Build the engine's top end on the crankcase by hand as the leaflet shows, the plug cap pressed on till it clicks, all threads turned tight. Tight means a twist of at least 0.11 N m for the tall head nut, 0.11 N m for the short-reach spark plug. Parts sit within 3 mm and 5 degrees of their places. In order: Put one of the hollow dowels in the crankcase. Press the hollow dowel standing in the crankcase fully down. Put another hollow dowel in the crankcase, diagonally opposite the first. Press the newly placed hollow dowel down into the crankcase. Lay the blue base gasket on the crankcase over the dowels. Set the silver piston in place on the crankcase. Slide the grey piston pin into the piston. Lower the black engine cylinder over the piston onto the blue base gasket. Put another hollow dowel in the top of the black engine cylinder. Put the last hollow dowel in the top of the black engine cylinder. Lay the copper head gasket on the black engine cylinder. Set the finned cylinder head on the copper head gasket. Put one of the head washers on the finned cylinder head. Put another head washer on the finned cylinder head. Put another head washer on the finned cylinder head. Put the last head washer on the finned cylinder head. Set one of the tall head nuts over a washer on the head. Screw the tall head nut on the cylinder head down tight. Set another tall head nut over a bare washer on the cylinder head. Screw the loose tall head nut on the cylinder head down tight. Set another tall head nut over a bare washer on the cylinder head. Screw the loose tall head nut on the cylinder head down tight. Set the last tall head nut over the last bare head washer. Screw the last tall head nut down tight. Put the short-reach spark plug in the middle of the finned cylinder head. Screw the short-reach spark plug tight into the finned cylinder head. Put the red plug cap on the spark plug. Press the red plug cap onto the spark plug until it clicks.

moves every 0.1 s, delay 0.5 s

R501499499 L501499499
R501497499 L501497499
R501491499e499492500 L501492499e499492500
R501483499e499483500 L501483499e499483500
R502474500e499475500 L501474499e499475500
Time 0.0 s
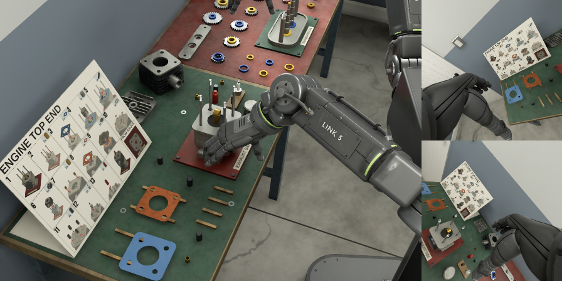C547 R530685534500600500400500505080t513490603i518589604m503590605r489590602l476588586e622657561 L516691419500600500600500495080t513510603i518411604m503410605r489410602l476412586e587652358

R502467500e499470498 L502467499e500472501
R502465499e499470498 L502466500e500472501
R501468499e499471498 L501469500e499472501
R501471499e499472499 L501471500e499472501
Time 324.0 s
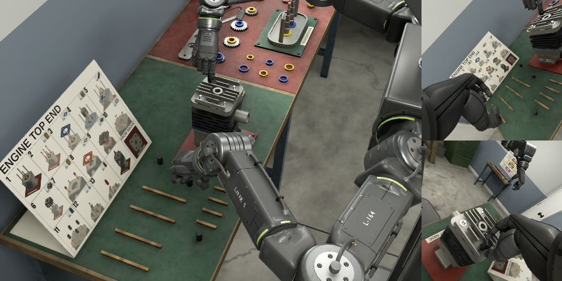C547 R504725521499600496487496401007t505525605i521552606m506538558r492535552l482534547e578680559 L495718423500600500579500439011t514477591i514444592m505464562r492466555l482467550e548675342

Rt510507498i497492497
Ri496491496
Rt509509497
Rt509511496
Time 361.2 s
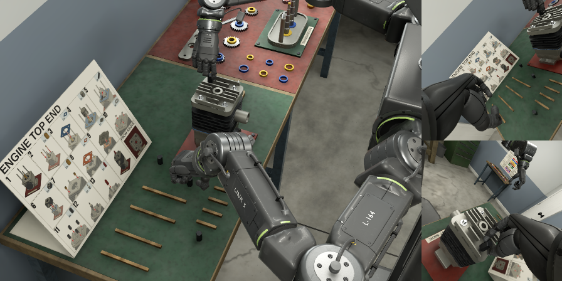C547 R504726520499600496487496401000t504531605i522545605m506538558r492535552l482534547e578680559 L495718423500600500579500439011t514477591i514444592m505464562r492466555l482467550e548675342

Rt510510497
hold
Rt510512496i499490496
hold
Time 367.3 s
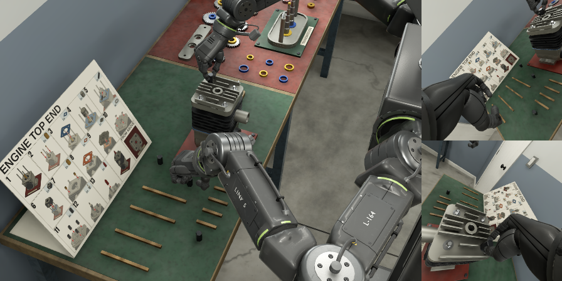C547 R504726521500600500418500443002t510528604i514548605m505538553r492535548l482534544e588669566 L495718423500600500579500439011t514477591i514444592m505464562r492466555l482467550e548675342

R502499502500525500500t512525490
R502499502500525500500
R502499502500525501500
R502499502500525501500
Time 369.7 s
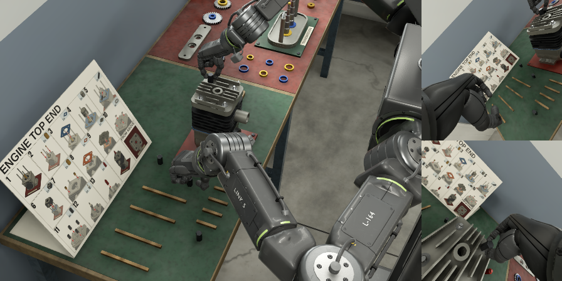C547 R504726521500600500406500533005t507526604i514550606m505538553r492536547l482535543e583657558 L495718423500600500579500439011t514477591i514444592m505464562r492466555l482467550e548675342

Rl501498504
Ri500499500m500498504r500500502l500500502
Rm500500502r500500502l500500501
Rl500500502
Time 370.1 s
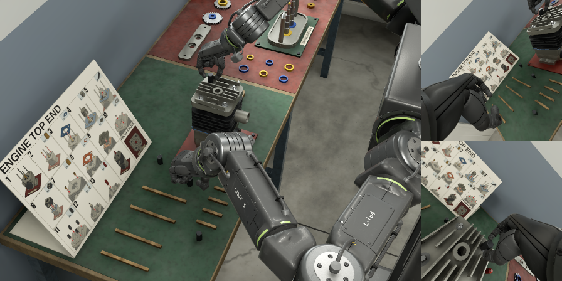C547 R504726521500600500406500533015t509520604i513557605m505538555r492534549l481535544e583657558 L495718423500600500579500439011t514477591i514444592m505464562r492466555l482467550e548675342

Rt501500500r500500502
Rm500500501
hold
Lt501500501i500499501
Lt501505507i499493508
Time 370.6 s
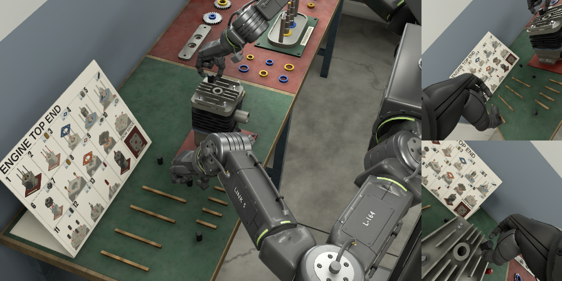C547 R504726521500600500406500533015t512520604i513559605m505537562r492534554l482533549e583657558 L495718423500600500579500439011t514477591i514444592m505464562r492466555l482467550e548675342

Lt500517513i498480513
Lt500527512i499474510
Lt500526505i500477503
Lt498516500i500487499
Lt498508498
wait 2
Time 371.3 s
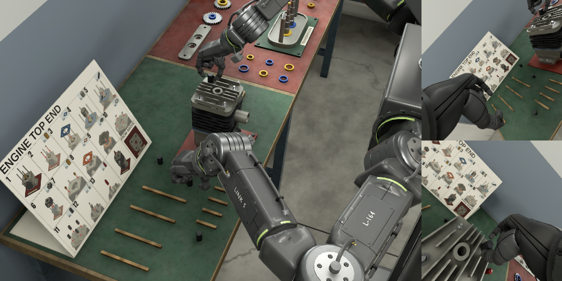C547 R504726521500600500406500533014t513520604i513559605m505536562r492534555l482533550e583657558 L495718423500600500579500439029t515488602i512429604m505463562r492466555l482467550e548675342

hold
hold
hold
R503489501 L501507508t500491501i500505501
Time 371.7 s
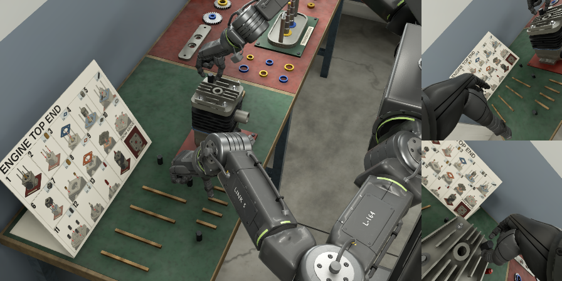C547 R504726521500600500406500533014t513520604i513559605m505536562r492534555l482533550e583657558 L495718423500600500579500439059t513509604i512412604m505463562r492466555l482467550e548675342

R507480505e509489503 L500515517t500485501i500510501
R520479516500498500500e525488514 L498527529t500485501i500512500
R535484527500496500500e540492525 L498535538500499500500t500487500i500508499
R547488537500494500500e555498533 L497542545t500486500i500508499
R554490542500493500500e565504535 L498545548t500487500i500511500
R557491544500492500500e571510533 L498547549500499501500t500496500i500513500
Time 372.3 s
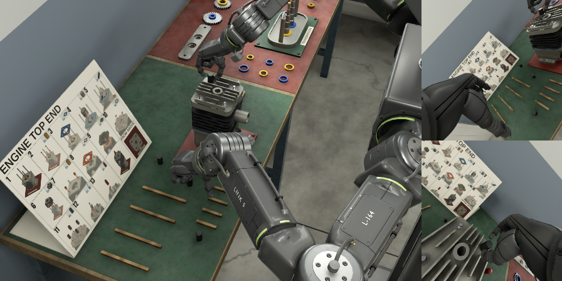C547 R504724521500600500406500533014t513520604i513559605m505536562r492534555l482533550e583657558 L495719424500600500579500439053t513505604i512417606m505463562r492466555l482467550e548675342

R558491544500492499500e575521531 L497547549t500498500i500505500
R558491543500492499500e577530526 L497547549t500498500i500504500
R557491543500493499500 L496547549
R555492542500493499500 L496547549501499500500t500496499i501506499
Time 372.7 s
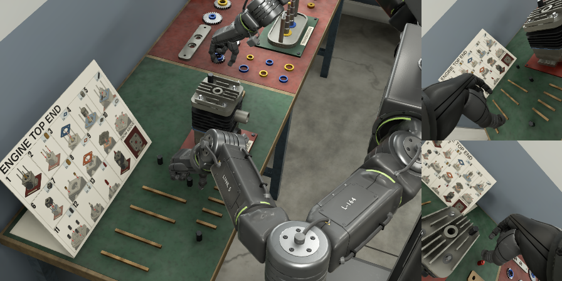C547 R512719528499600500405499530014t513520604i513559605m505536562r492534555l482533550e594654565 L493729434501600500580500440031t513490604i512428605m505463562r492466555l482467550e538673350

R552495539500493499500 L497547549t501484496i502518495m500500498r500500498l500500498
R539503529 L497546546t500497500i500503500m499500500r499500500l500500501
R525510518500497499500 L497543541500499501500t499504501i499494501m500500501r500500501l500500501e488528551
R513511508 L497537529t499508502m500500501
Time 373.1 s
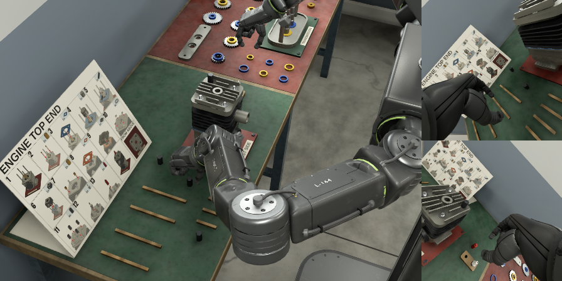C547 R533716544499600500402499521014t513520604i513559605m505536562r492534555l482533550e618659576 L491746452500600499580499441019t513483605i513439605m505463562r492466555l482467550e525674366

R506507503500499499500 L498530516
L499519506
L501509501
R501499498
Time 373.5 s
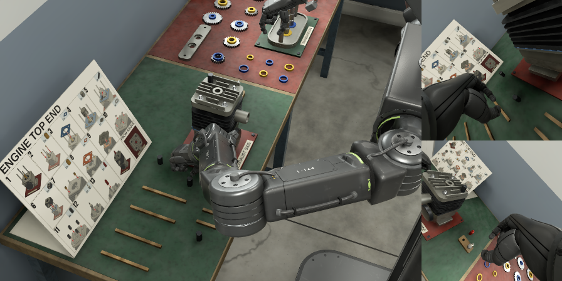C547 R548715556499600500401499514014t513520604i513559605m505536562r492534555l482533550e641671579 L490761468501600500581499441006t513475603i513448604m505464562r491466555l482467550e517683384

hold
hold
hold
hold
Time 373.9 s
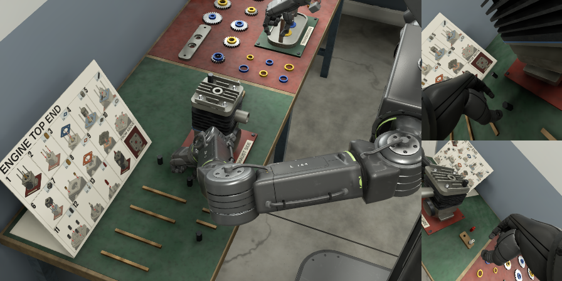C547 R550718558500600500401500513014t513520604i513559605m505536562r492534555l482533550e645675578 L489771474500600499581499442016t512481605i513440605m505463562r492466556l482467550e515690394

R500499498
R500499497 L500499498
hold
R500499498
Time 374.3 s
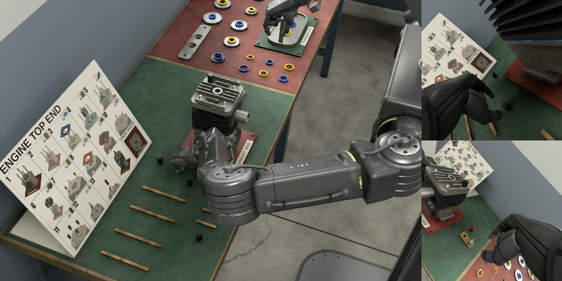C547 R550718558500600500401500513014t513520604i513559605m505536562r492534555l482533550e645675578 L489771474500600499581500442017t512481605i513440605m505463562r492466556l482467550e515691394

hold
hold
hold
hold
hold
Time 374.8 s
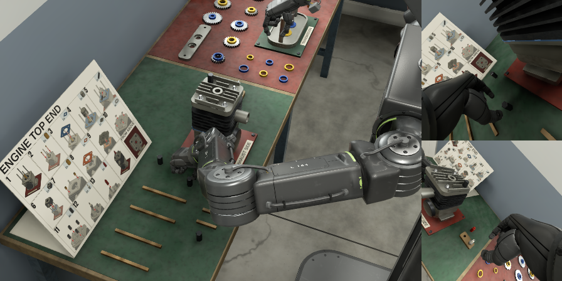C547 R549718557500600500401500513014t513520604i513559605m505536562r492534555l482533550e644674578 L489771474500600499581500442017t512481605i513440605m505463562r492466556l482467550e515691394

hold
hold
L503509502501500500500
L504518504
L504523504
L503522502
L502515500
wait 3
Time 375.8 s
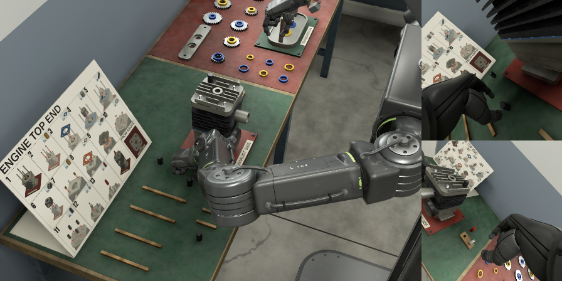C547 R549718557500600500401500513014t513520604i513559605m505536562r492534555l482533550e644674578 L490773475500600500581500442017t512481605i513440605m505463562r492466556l482467550e515692395

hold
Lt500494500i500503501
hold
Lt500494500i500505500
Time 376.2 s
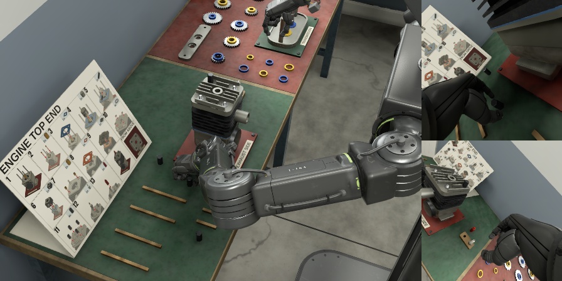C547 R549718557500600500401500513014t513520604i513559605m505536562r492534555l482533550e644674578 L490779475500600500581500442017t512481605i513440605m505463562r492466556l482467550e516697396

Lt500495500i500507500
Lt500495500i500507500
Lt501495500i501506500
Lt500497500i501507500
Lt501496498i501506498
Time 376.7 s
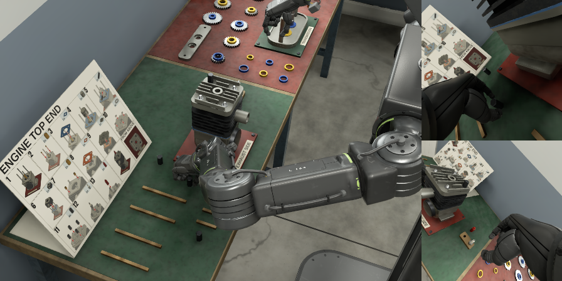C547 R549718557500600500401500513014t513520604i513559605m505536562r492534555l482533550e644674578 L490779475500600500581500442012t512477605i513442606m505464562r492466556l482467550e516697396

Lt501491497i502510496m500500498r500500498l500500498
Lt502487495i502510495m500500497
Lt501488496r500500497l501500498
Lt501488496i501511496m500500497l501500498
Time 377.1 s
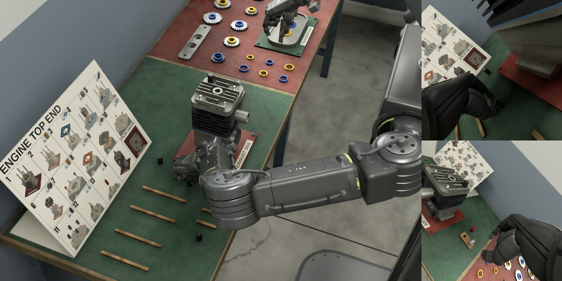C547 R549718557500600500401500513014t513520604i513559605m505536562r492534555l482533550e644674578 L490779475500600500581500442004t512472605i513448606m505464562r492466556l482467550e516697396

Lt501489497r500500498
Lm500500497r500500498l500500498
hold
Lm500500497r500500498l500500498
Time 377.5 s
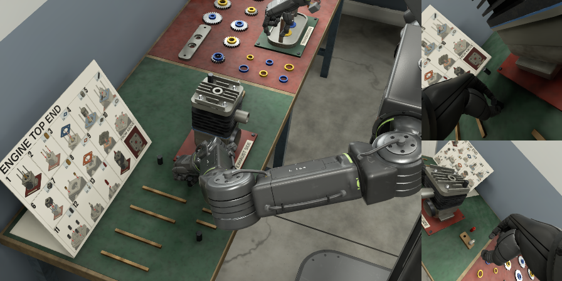C547 R549718557500600500401500513014t513520604i513559605m505536562r492534555l482533550e644674578 L490779475500600500581500442003t513472604i514450605m505463561r492466554l482467549e516697396

L501497499
L501489500m500500498r500500498l500499498e499492500
L501479500500498500500e498486499
L501466503500495500500m500499498r500499498e497480500
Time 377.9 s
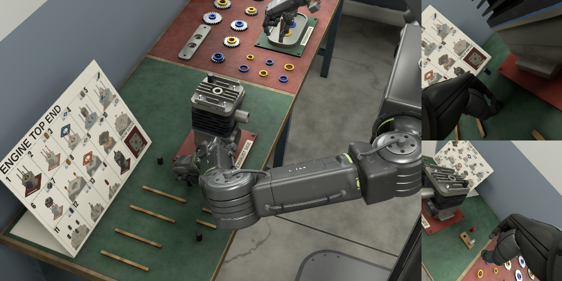C547 R549718557500600500401500513014t513520604i513559605m505536562r492534555l482533550e644674578 L490779475500600500581500442002t513472604i513450605m505463558r492466552l483467547e516697396

L502456505500490500500e496476502
L503445508500486500500e496471506
L504438510500482500500
L505432511500481500500i502511497r499499499l500499499
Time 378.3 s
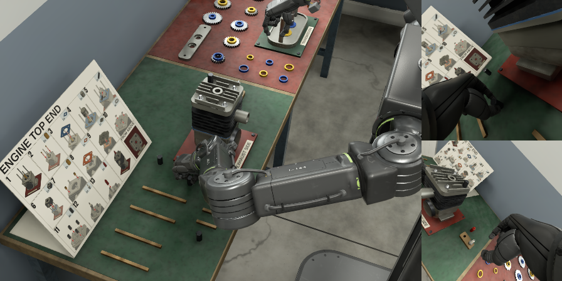C547 R549718557500600500401500513014t513520604i513559605m505536562r492534555l482533550e644674578 L490778475500600500581500442002t513472604i513450605m506463554r492466549l482466544e516696396

L505431512500480500500e498466516
Re499498500 L506431514500480500500e500455524
L507432519500479500500e504443534
L509438527499478500500e511436548
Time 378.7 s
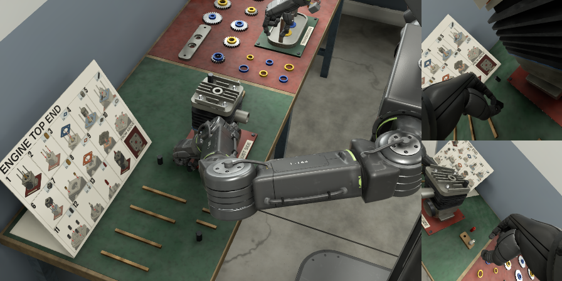C547 R549718557500600500401500513014t513520604i513559605m505536562r492534555l482533550e644674578 L491763477500600500587500452003t513472604i513450605m506462553r492465548l482466544e515689396

L511443537499478500500e519435560
L514452544499479500500e526442568
L515462546500481500500e531454568
L512480537500486501500e525474554
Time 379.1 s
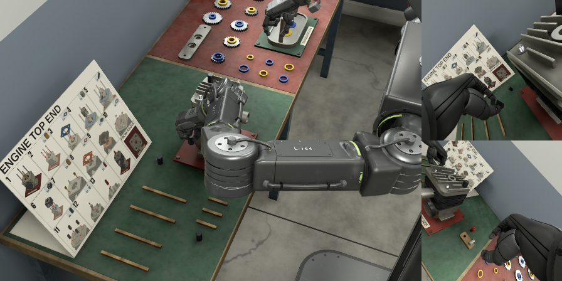C547 R549718557500600499401500513014t513520604i513559605m505536562r492534555l482533550e644673578 L492741482500600501596500472003t513471604i514450606m506462553r491465547l482465543e514677400

L508496524500491501500e516492537
L504504511e507501520
hold
hold
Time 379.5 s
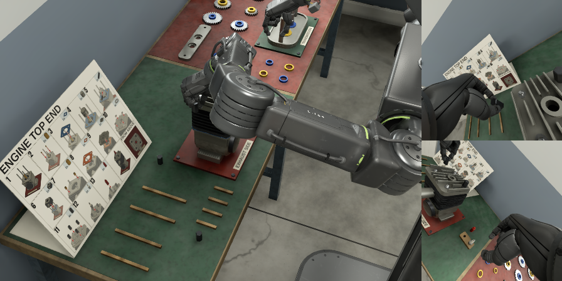C547 R549718557500600500401500513014t513520604i513559605m505536562r492534555l482533550e644674578 L495724494500600500600500496003t513471604i514450606m506462553r491465547l482465543e519657417

hold
hold
hold
hold
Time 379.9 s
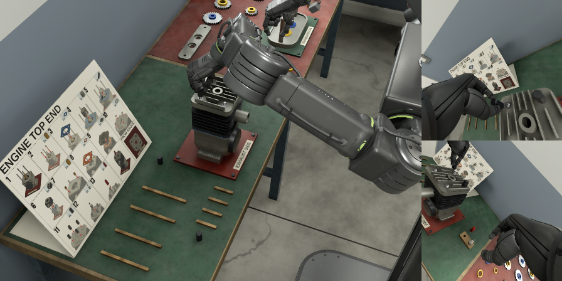C547 R550718557500600499401500513014t513520604i513559605m505536562r492534555l482533550e644673578 L498721502500600500600500506003t513471604i514450606m506462553r491465547l482465543e525651432

hold
hold
hold
hold
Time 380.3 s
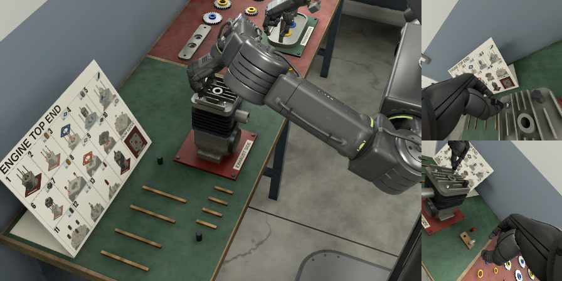C547 R549718557500600500401500513014t513520604i513559605m505536562r492534555l482533550e644673578 L498722503500600500600500507003t513471604i514450606m506462553r491465547l482465543e525651432

L501500500
L500501502500500501500
L500501503500500502500
L501501503
L501502503500500502500
L501503502
L500504500
L500504499t502489497r500499500
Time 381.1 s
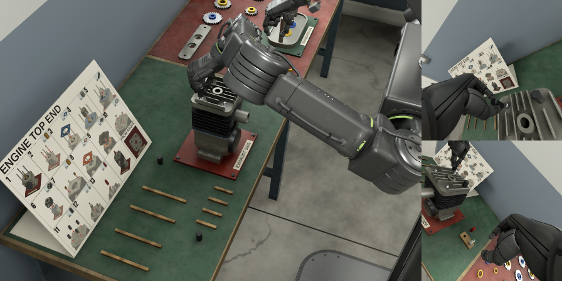C547 R549718557500600500401500513014t513520604i513559605m505536562r492534555l482533550e644673578 L498722503499600500600501507003t513471604i514450606m506462553r491465547l482465543e525651433

L500504499
L501504499
hold
hold
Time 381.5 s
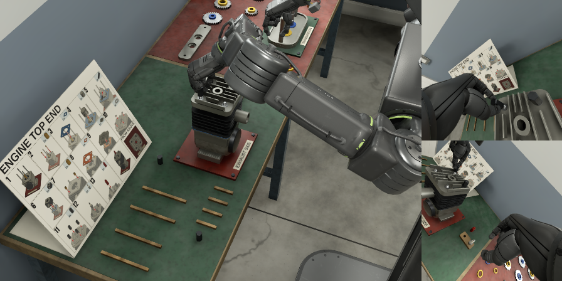C547 R549718557500600500401500513014t513520604i513559605m505536562r492534555l482533550e644673578 L498723504497600499600503507003t513471604i514450606m506462553r491465547l482465543e526652435

hold
Lt501494498i501506498m500500501r500500501l500500501
Lt500504500i500496500m500500502
Lt500505500i500495500r500501502l500501502
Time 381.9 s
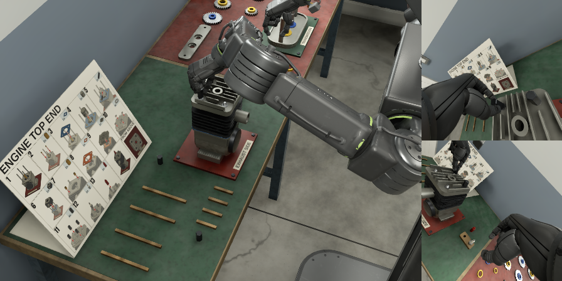C547 R549718557500600500401500513014t513520604i513559605m505536562r492534555l482533550e644673578 L498725505497600499600503507003t513472605i514450606m506462553r491464547l482465543e526653435

Lt501504500i499496500m500500502
Lt502502500m500500502r500500502
Ll501500501
Lt502499500i500501500m500500502
Lt500495499i500506499r500500501l501500501
Lt500489498i501512498l500500501
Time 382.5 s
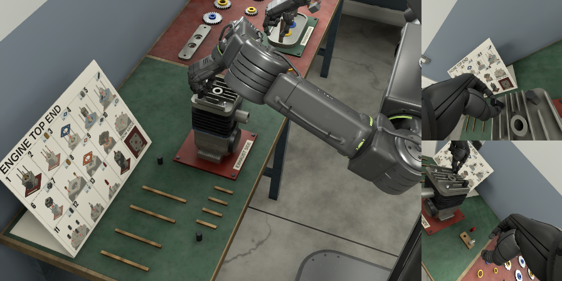C547 R549718557500600499401500513014t513520604i513559605m505536562r492534555l482533550e644673578 L498725505497600499600503507007t513474605i514447606m506462554r491464548l481465544e525653435

Lt500485497i502515497
Lt497488497i502513497r500501501
Lt497488497m500500501
Li503513495
Lt498487496
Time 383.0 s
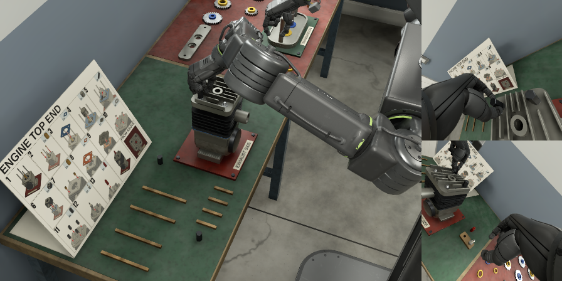C547 R549718557500600500401500513014t513520604i513559605m505536562r492534555l482533550e644673578 L498725505497600499600503507008t515475604i513447606m506462557r492464550l482466546e525653435

Lt498486496i503513495
Lt499485496
Lt499485497i502514496
Lt500485497l500500501
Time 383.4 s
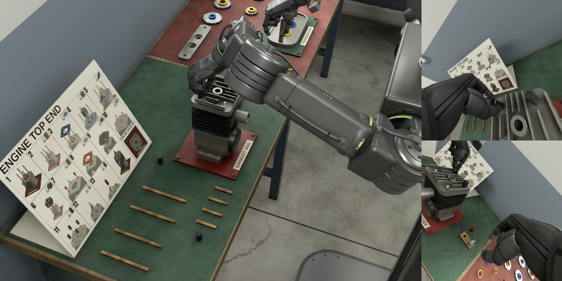C547 R549718557500600500401500513014t513520604i513559605m505536562r492534555l482533550e644673578 L498725505497600500600503507003t514472605i513450606m506462557r492465551l482466546e526653435

hold
L500500498t496498499i503503499
Lt495500499i505500499
Lt495501499i505499499
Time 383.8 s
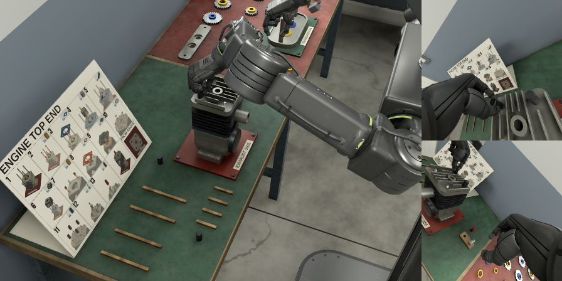C547 R549718557500600499401500513014t513520604i513559605m505536562r492534555l482533550e644673578 L498725505497600500600503507002t510471605i516450606m506462558r492465552l482466546e525653435

Lt499503500i501497500l501500500
Lt505506500i495494500
Lt510506500i489494500
Lt512505500i490496500
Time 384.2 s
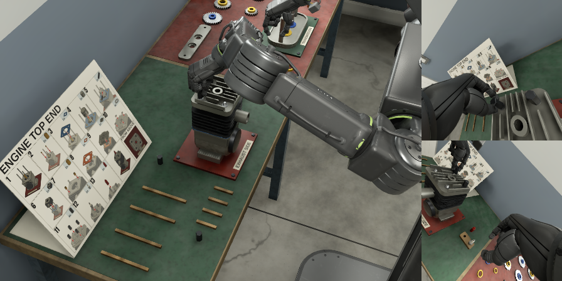C547 R549718557500600500401500513014t513520604i513559605m505536562r492534555l482533550e644673578 L498725505497600499600503507000t506469605i521452607m506462558r492465552l482466547e525653435

Lt508499500i494502500
Lt504492499i499509499
Lt500486497i501514497
Lt497487497i502514497
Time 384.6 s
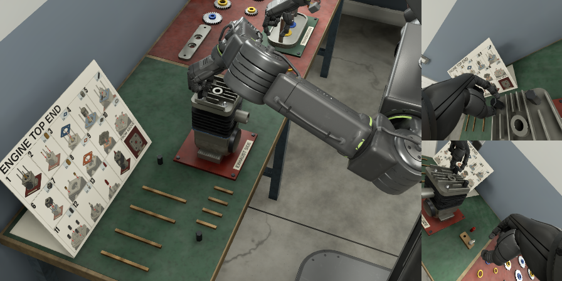C547 R549718557500600500401500513014t513520604i513559605m505536562r492534555l482533550e644673578 L498725505497600499600503507003t503472605i523449606m506462558r492465552l482466547e525653435

Li502513496
Lt497487496
hold
Lt499486496i503513495
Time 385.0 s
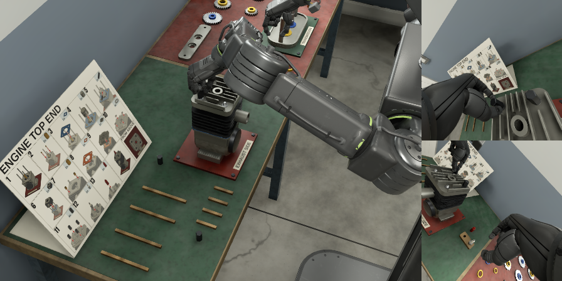C547 R549718557500600500401500513014t513520604i513559605m505536562r492534555l482533550e644673578 L498725505497600499600503507005t515474605i513449606m506462558r492465552l482466547e525653435

Lt499485496i504513495
hold
Lt500485497
Lt502485497i500514496
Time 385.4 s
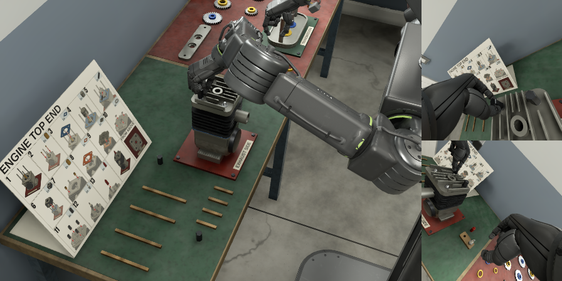C547 R549718557500600499401500513014t513520604i513559605m505536562r492534555l482533550e644673578 L498725505497600500600503507003t512472605i513451606m506462558r492465552l482466547e525653435

Lt497497500i503503500
Lt495499500i503501500
Lt495501499i504498499
Lt498502499i502497499
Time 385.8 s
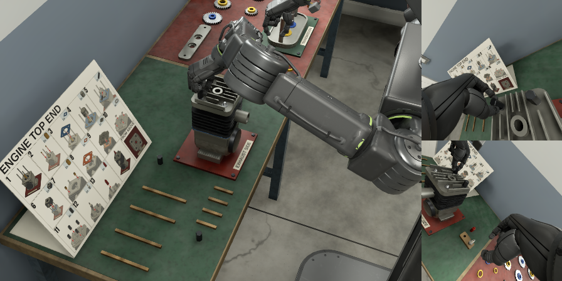C547 R549718557500600500401500513014t513520604i513559605m505536562r492534555l482533550e644673578 L498725505497600499600503507001t509471605i518451606m506462558r492465552l482466547e525653435

Lt503505500i497495500
Lt509507500i491494500
Lt512506500i489495500
Lt509502500i492499500
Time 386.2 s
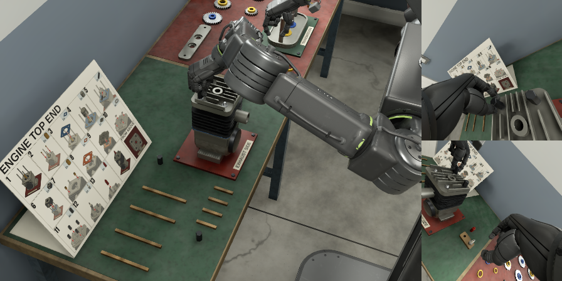C547 R549718557500600500401500513014t513520604i513559605m505536562r492534555l482533550e644673578 L498725505497600499600503507000t504469605i523453606m506462558r492465552l482466547e525653435

Lt505495499i497506499
Lt502488498i501512498
Lt500485497i502515497
Lt497487497
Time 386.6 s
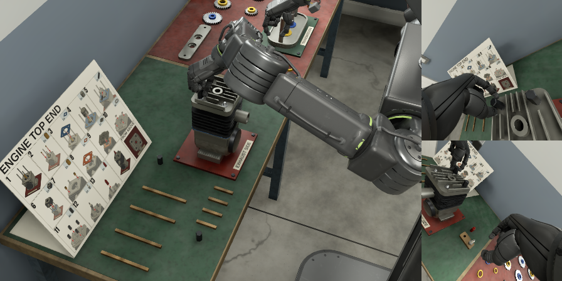C547 R549718557500600500401500513014t513520604i513559605m505536562r492534555l482533550e644673578 L498725505497600499600503507005t506473605i520448606m506462558r492465552l482466547e525653435

Li502513496
Lt497487496i503513495
Lt498486496
Li503513495
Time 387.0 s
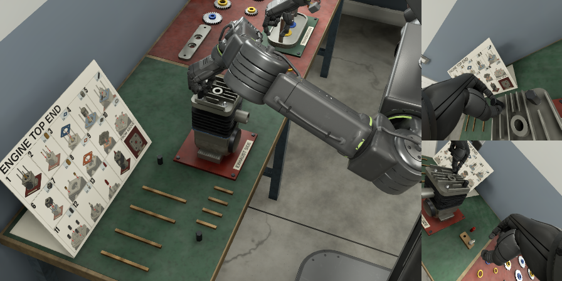C547 R549718557500600500401500513014t513520604i513559605m505536562r492534555l482533550e644673578 L498725505497600499600503507004t515473605i513449606m506462558r492465552l482466547e525653435

L501500498t500485496
Li502513496
Lt502485497i501514496
Lt502485497
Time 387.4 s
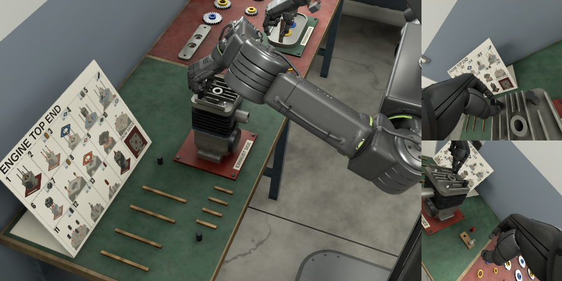C547 R549718557500600499401500513014t513520604i513559605m505536562r492534555l482533550e644673578 L498725505497600499600503507003t512472605i514450606m506462558r492465552l482466547e525653435

Lt496498500i503502500
Lt494501499i504499499
Lt495502499i503498499
Lt500505500i499496500
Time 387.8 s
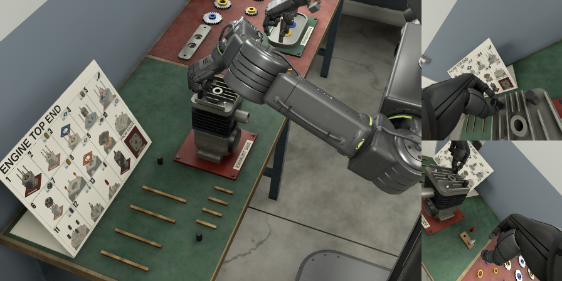C547 R549718557500600499401500513014t513520604i513559605m505536562r492534555l482533550e644673578 L498725505497600500600503507001t509470605i518451606m506462558r492465552l482466547e525653435

Lt507506500i494494500
Lt512506500i490494500
Lt511504500i491496500
Lt507498499i495502499
